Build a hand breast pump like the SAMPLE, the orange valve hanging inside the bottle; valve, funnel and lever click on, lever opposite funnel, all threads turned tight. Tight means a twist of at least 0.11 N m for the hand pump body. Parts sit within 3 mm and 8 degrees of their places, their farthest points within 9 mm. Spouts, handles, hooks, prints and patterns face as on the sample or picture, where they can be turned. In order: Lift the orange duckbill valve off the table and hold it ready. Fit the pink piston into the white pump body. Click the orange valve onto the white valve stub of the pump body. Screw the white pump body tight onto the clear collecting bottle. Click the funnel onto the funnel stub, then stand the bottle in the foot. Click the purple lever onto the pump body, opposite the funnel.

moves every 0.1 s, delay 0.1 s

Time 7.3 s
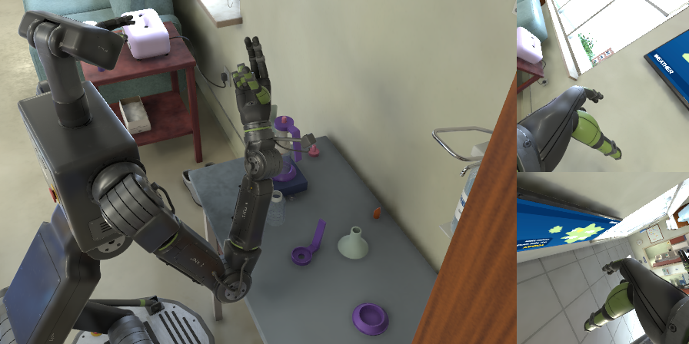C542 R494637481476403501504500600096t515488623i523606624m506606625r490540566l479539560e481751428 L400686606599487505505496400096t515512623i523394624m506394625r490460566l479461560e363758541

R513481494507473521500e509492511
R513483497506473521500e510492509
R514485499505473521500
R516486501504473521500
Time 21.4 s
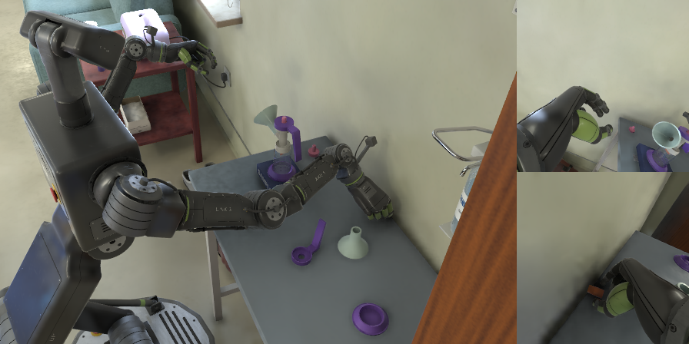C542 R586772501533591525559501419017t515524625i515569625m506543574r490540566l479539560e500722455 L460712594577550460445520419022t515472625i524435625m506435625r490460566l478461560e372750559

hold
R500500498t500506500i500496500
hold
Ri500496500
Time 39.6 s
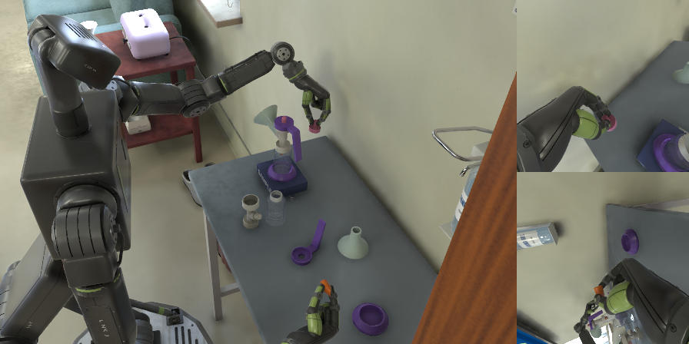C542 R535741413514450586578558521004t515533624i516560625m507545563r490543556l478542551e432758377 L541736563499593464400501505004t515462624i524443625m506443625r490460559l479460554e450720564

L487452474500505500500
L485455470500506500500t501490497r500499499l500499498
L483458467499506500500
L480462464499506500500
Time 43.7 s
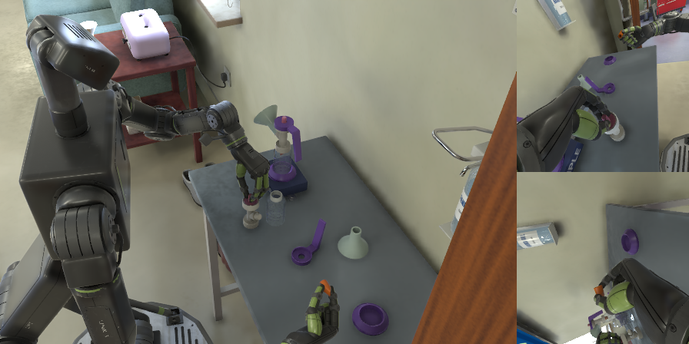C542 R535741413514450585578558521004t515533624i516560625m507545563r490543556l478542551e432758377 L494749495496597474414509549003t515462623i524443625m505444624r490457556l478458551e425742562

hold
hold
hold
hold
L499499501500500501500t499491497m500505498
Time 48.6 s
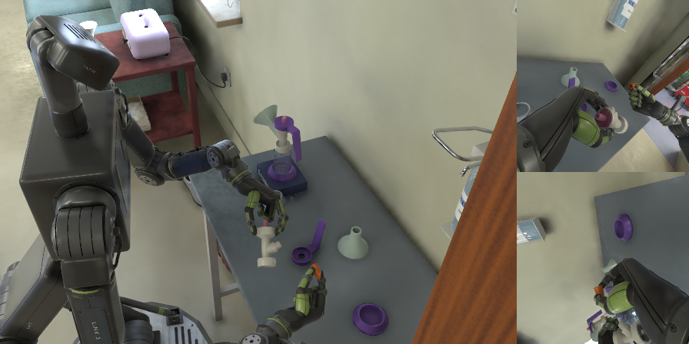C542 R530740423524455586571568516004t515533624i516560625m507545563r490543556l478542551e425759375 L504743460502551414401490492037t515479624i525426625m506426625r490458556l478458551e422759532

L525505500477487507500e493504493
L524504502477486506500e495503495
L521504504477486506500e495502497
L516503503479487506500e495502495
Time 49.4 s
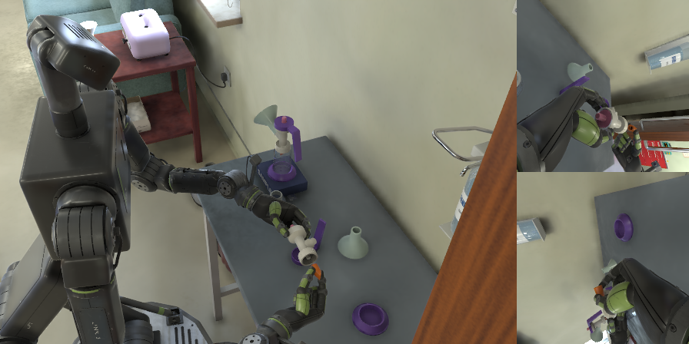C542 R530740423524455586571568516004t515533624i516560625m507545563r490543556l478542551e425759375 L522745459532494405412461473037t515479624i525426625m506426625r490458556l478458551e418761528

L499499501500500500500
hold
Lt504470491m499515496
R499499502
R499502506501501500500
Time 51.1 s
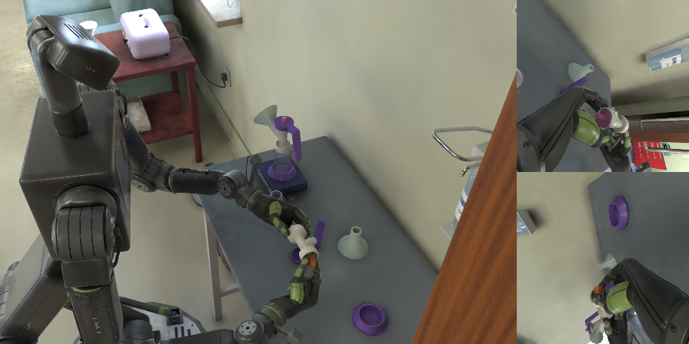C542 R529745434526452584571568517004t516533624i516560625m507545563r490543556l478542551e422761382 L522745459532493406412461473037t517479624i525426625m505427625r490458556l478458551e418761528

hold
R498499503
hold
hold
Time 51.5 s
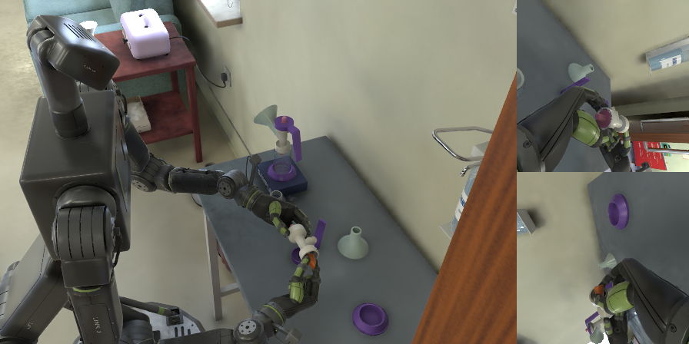C542 R528745434526452584571568517004t517533624i516560625m507545563r490543556l478542551e422761383 L522745460533493406412461473037t516479624i525426625m506427625r490458556l478458551e418761528

R499499501t500515495
R499499499
R500498498
R500498498
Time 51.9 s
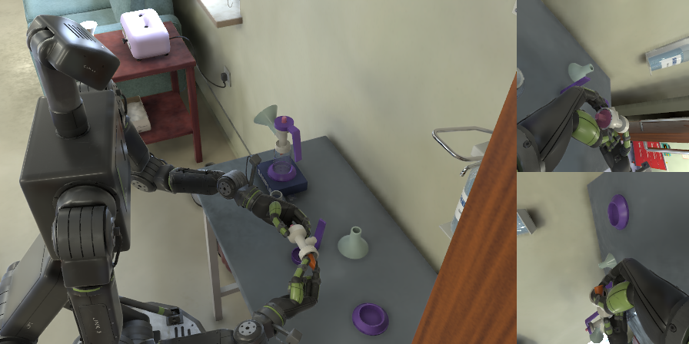C542 R528745434525452584571568518004t517533624i516560625m507545563r490543556l478542551e422761382 L522745459532493406412461473037t515479624i525426625m507427625r490458556l478458551e418761528

R500499499
hold
hold
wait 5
R500498501496500499500t501525490i505474488m500500501r500499501
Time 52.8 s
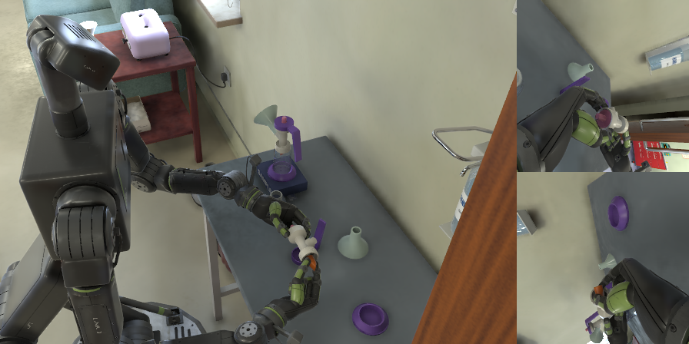C542 R529745433525452584571568518004t516533624i516560625m507545563r490543556l478542551e423761382 L522745459532493406412461473037t515479624i525426625m507427625r490458556l478458551e418761527

R500497501493500497500t503535483i507465480
R500497501493500497500i508464480
R500498501494500498500t503536482m500500499r500501500
R499498504r500501499 Lt504470491i497517496
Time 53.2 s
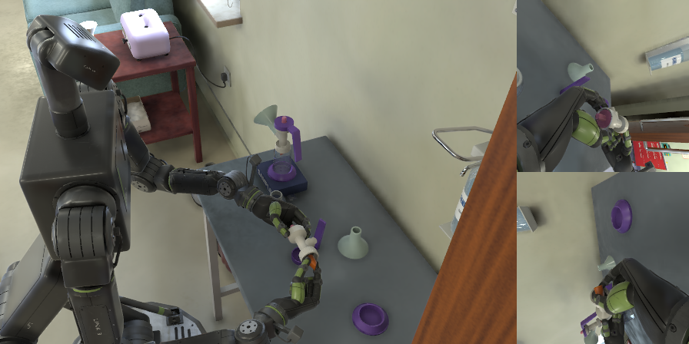C542 R529745433524458587573568513004t516534624i516559625m507545563r490542556l478542551e423760380 L522745459532493406412461473037t515479624i525426625m507427625r490458556l478458551e418761527

R497499507
R497500509
R496501510500499500500 L499498498
R496500510
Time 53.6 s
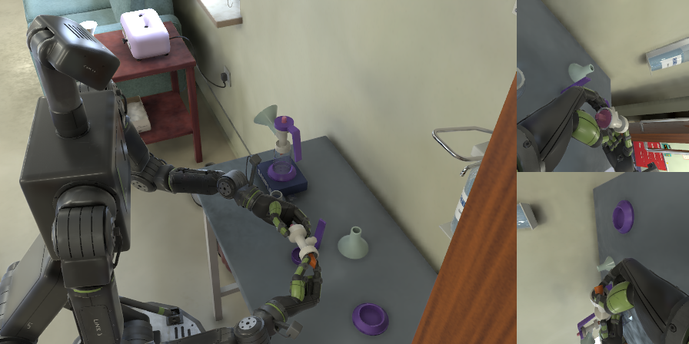C542 R529745434524460589573567510003t516534624i516560625m507545562r490543556l478542551e424760380 L522745460533493406412461472037t516479624i524426625m507427625r490458556l478458551e417761528

R496500510500498500500
R497500509
hold
R497500507
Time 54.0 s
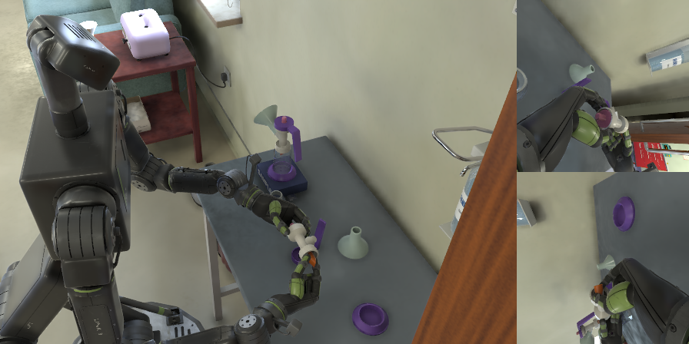C542 R528745436523460589573567511003t518534624i516560625m507545562r490543556l478542551e424760380 L522745460533494406412461472037t517479624i524426625m506427625r490458556l478458551e417761528

hold
Rt500538479i508461476
R496500509t501540478i509459474 Lt501470491
R495500511t501540477i509458473
R495500513i509457472
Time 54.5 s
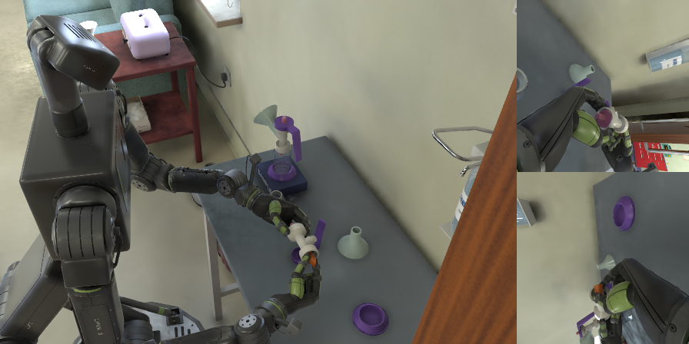C542 R528745436523460589574567511003t519535623i516560625m507545562r490543556l478542551e424761380 L522745460533494406412461472037t517479624i524426625m506427625r490458556l478458551e417761528

R495500514
R494500515t502538478i509456473 Li498516497
R494501515
R494500514
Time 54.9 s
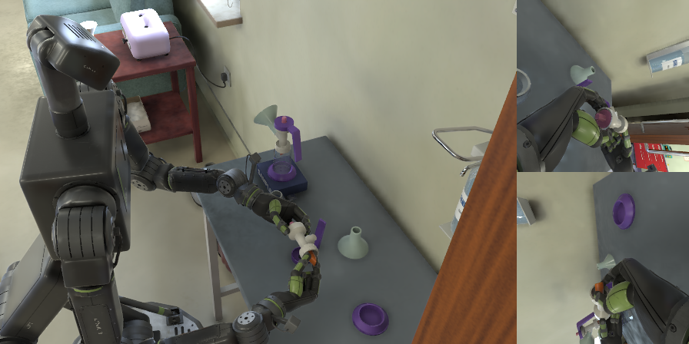C542 R528745438524460589574567510001t520538622i516563625m507545562r490543556l478542551e423761381 L522745461534494406413461471037t516479624i524426625m506427625r490458556l478458551e417761529

hold
hold
R496499508t500534481i508457475
R498498504t499529485i507461480
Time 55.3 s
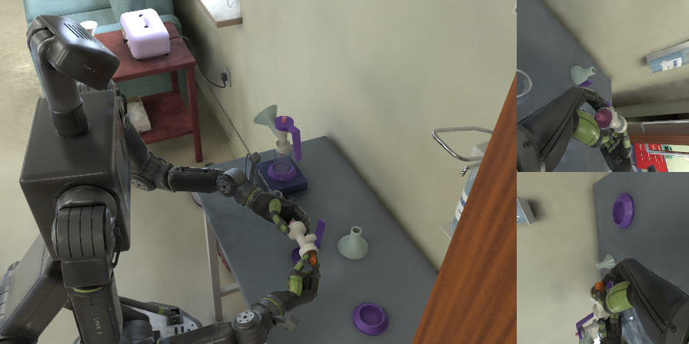C542 R528745438524460589574567510000t520539622i516563625m507545562r490543556l478542551e423761381 L522745462534494406413461471037t516479624i524426625m506427624r490458556l478458551e417761529

R499497500500498500500t499525488i506465483
R500497497500499500500t498523490i505467486
R500498496t499522491i505470488
R500498496t499522491i505473489
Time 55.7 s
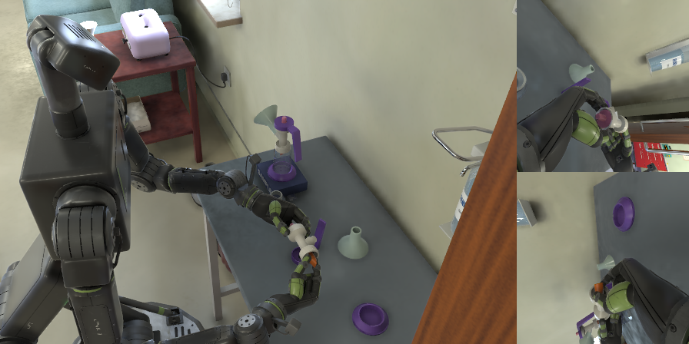C542 R528745435523460589574567510002t520536623i516562626m507545562r490543556l478542551e423760380 L522745460533493406412461472037t516479624i524426625m506427625r490458556l478458551e417761528

R500499498t499520492i504477491
Rt499520492i504478491
Li498516496m499515495
Rt500520492
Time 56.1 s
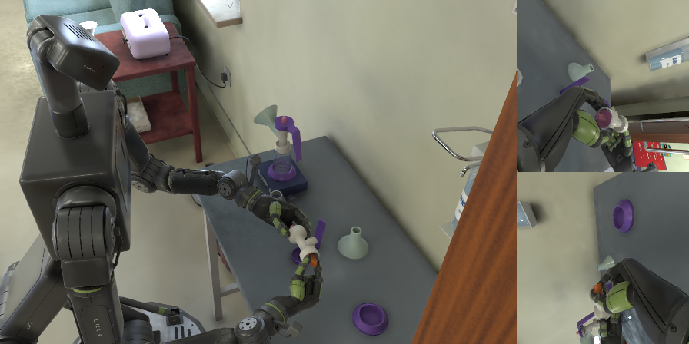C542 R529745434523460589574567511003t518535624i518561626m507545562r490543556l478542551e424760379 L522745459533493406412461472037t515479624i524426626m506427625r490458556l478458551e418761527

R499499501
R499499499
R499499498
R500499498
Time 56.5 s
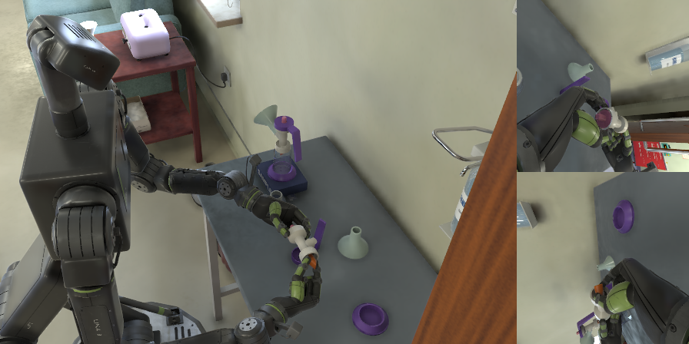C542 R528745434523460589574567511003t517535623i515561626m507545562r490543556l478542551e424760379 L522745459532493406412460473037t515479624i524426625m505427625r490458556l478458551e418761527

hold
Rt503521492i504478492
hold
hold
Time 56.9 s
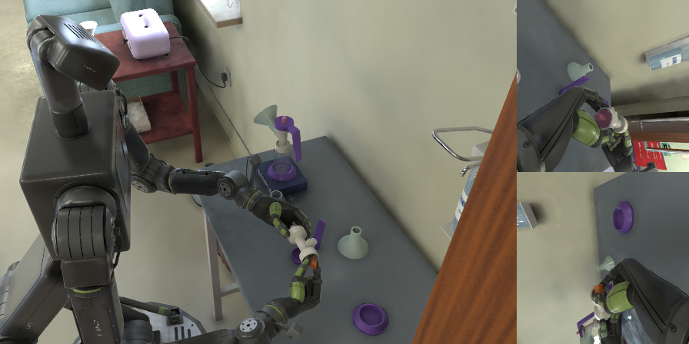C542 R529745434523460589573567511003t518535624i516561626m507545562r490543556l478542551e424760379 L522745459532493406412461473037t515479624i524426625m505427625r490458556l478458551e418761527

Rt501511496i501489496
Rt499500500i499500500
Rt499498500i499502500
Rt500496500i500504500
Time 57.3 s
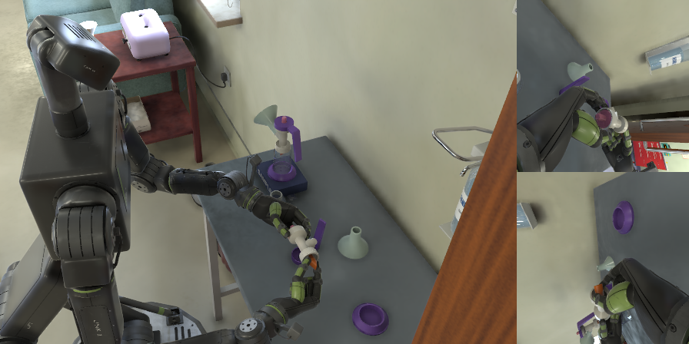C542 R529745433523460589574567511006t517533624i515562626m507545562r490543556l478542551e424760379 L522745459532493406412461473037t515479624i524426625m505427625r490458556l478458551e418761527

Rt500492500i500508499m500500502r500499502l500499501
Rt499491500i500507499m500497504r500496504l501498505
Rt498493501i500504500m499500507r500499505l500499503
Rt497495501m499500506r500499503l501498505 Lt504470491
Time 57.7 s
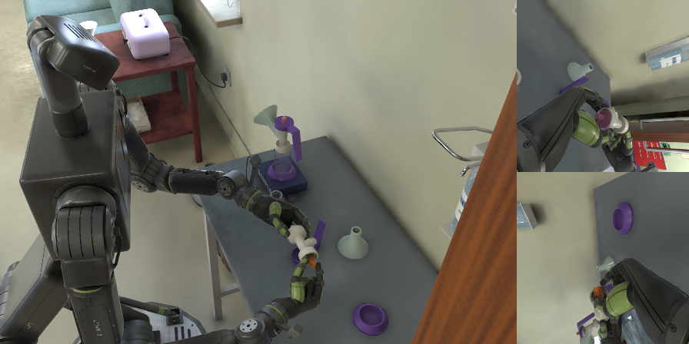C542 R529745433523460589573567511015t517527624i515570625m507543565r490541559l478540554e424760379 L522745459532493406412461473037t515479624i524426625m505427625r490458556l478458551e418761527

Rt497495501i500499500m500500506r500501504l501499504
R499498500m500500502
R499498499t497487500i500506500m500500502r500501503l500500502
R500498497t497485500m500500502r500500502
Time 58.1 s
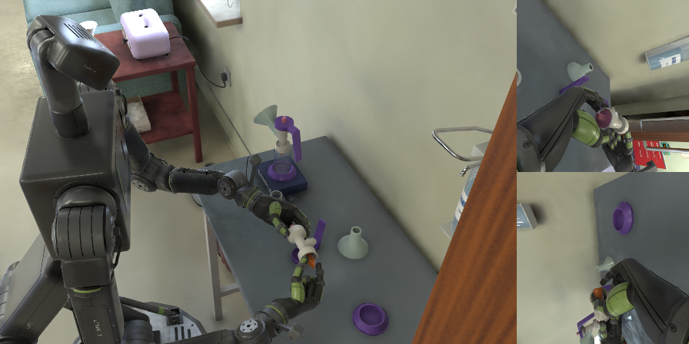C542 R529745433523460589573567511016t516526624i515570625m506543571r490541563l479539558e424760379 L522745459532493405412461473037t516479624i524426625m505427625r490458556l478458551e418761528

R501499495499499498500t499487500i500510500m500500502l500500501
R503498494497497494500t501493500i500510500m500500502r500499501
R505498493494494488500t501495500i499510500r500499501
R506498493492490483500t501489500i500514500
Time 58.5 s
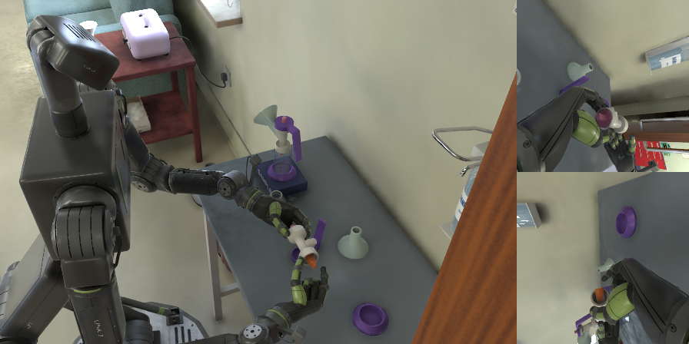C542 R530744431518462591577563511039t514509624i515582626m506543574r490541565l479539559e425760378 L522745459532493406412461473037t517479624i524426625m505427625r490458556l478458551e418761527

R507497492490489480500t500492500i500509500
R506496493490489479500t500483499i500516498
R505496494490488479500t500486499i500513498
R505496495490488480500i500510498 Lt501470491i497516496
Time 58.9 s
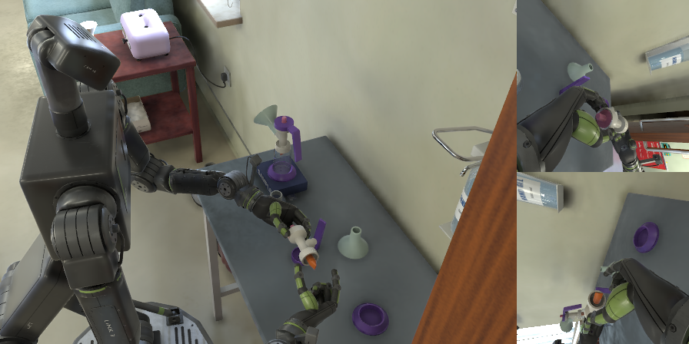C542 R532744427492473596590540518062t515494624i515599625m506544574r490540566l479539559e436758377 L522745459532493406412461473037t517479624i524426625m505427625r490458556l478458551e418761527

R505496495489488480500
R504496496489488479500
R503496497491490481500
R502497498493492486500
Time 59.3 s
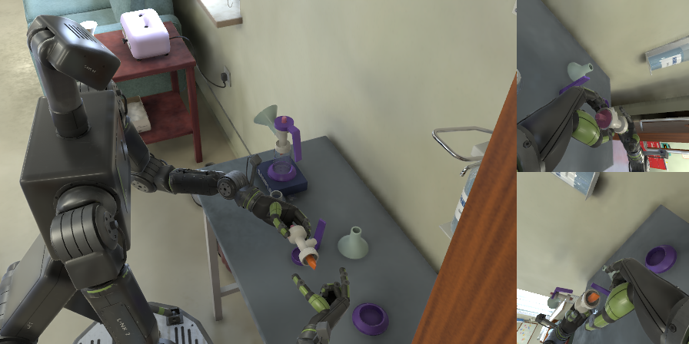C542 R533744425470494595594515531071t515488623i515605624m506544574r490540566l479539559e448753376 L522745459532493406412461473037t516479624i523426625m505427625r490458556l478458551e418761527

R500498499495495491500
R499498500498498496500
hold
hold
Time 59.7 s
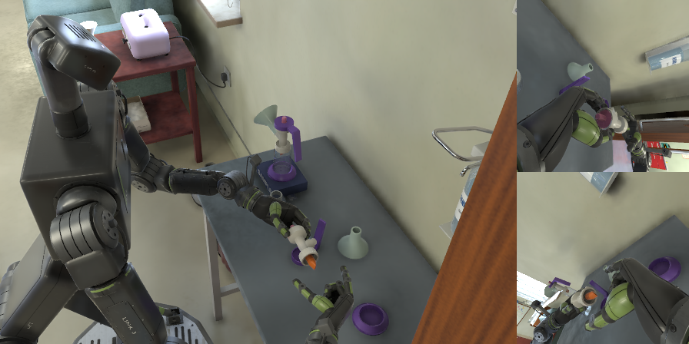C542 R534744424464503593593506536071t515488623i515605623m506544574r490540566l479539559e453750375 L522745459532493406412461473037t516479624i523426625m505427625r490458556l478458551e418761527

hold
Ri502500500m500500505
Ri505501500m499505524
Ri507501501m499528544
Ri507500501m499551544
Rm499556525
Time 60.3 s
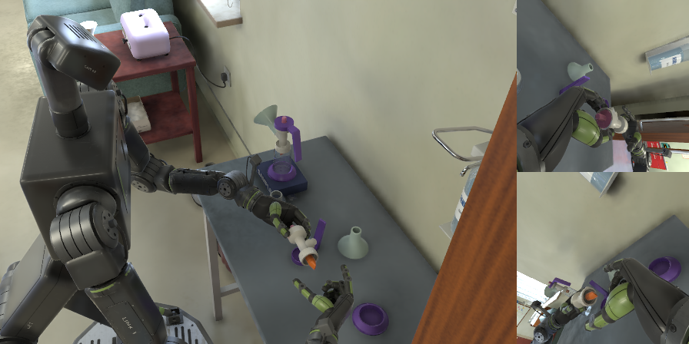C542 R534744424464503593593506536075t515488623i520606624m505549601r490540566l479539559e453750375 L522745459532493406412461473037t516479624i523426625m505427625r490458556l478458551e418761527

Rm502535505
Rm502517499
hold
hold
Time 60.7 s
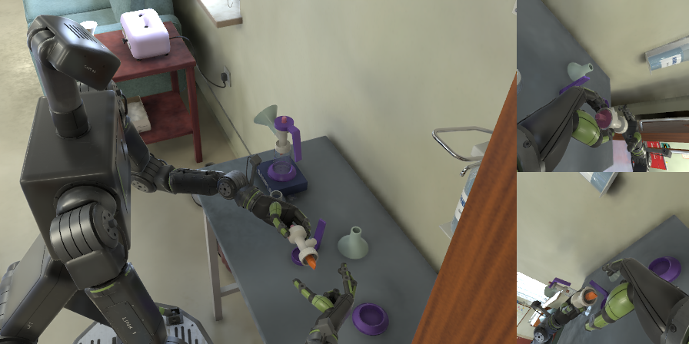C542 R534744424464503593593506536096t515488623i524606624m506604625r490540566l479539559e453750375 L522745459532493406412461473037t516479624i523426625m505427625r490458556l478458551e418761527

hold
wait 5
Lt501470491m501515494
hold
hold
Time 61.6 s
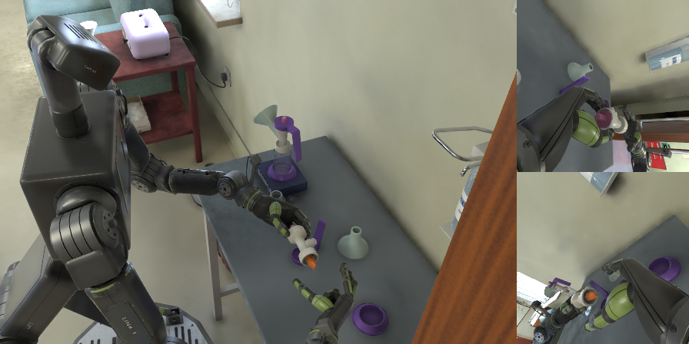C542 R534744424464503593593506536096t515488623i524605624m507607625r490540566l479539559e453750375 L522745459532493406412461473037t516479624i523426625m506427625r490458556l478458551e418761527

hold
R498498502499501500500t500506502i500497501m500496500
R497498503498501501500t500517502i500488501m500488500
R496498503497501501500t500516501m500488500 Lt502474493i498514497m500513496
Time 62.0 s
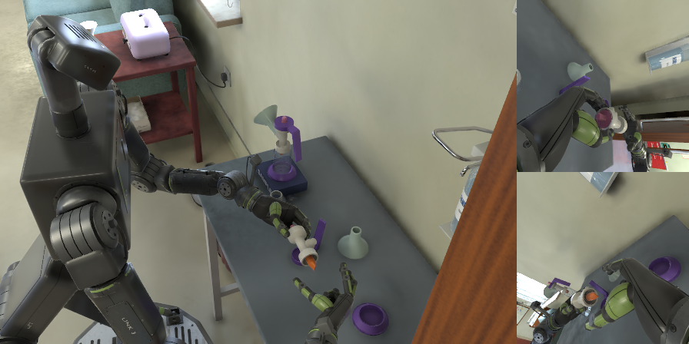C542 R534744425465503594593507535096t515491624i524603625m507604625r490540566l479539559e453750375 L522745459532493406412461473037t515479624i523426625m506427625r490458556l478458551e418761527

R496498503497502501500i500489500m500488500 Lt501479495i499511498m500511497
R497498503498502501500t500508499i500490499m500488500
R496498504498501501500t500513500i500489500m500488500
R497498504t500514500i500489500m500488500
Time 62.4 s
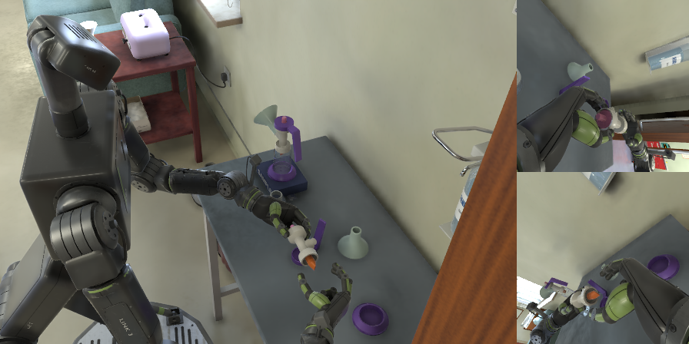C542 R533743425467506594594510533068t515506624i524589626m507590625r490540566l479539559e451751374 L522745459532493406412461473038t515480624i524426625m506427625r490458556l478458551e418761527

R497499504t500512500i500488500m500488500
R497499505t500509500i500488500m500488500
R497499506t500509500i500488500m500488500
R498499505t500503500i500495500m500496500
